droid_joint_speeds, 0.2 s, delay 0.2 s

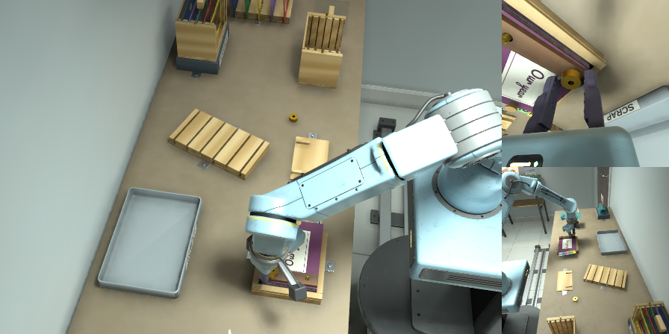R joints -60 43 -35 94 13 61 35, 491 337 865, 0 0 -100, 61 79 0, 32. Torso joints 443. Camera 474 866 1859, 7 -62 -78, -99 -14 3

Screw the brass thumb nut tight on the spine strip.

[0.35, -0.14, 0.60, 0.09, -0.43, -0.17, -1.73, 0.56, 0.005]
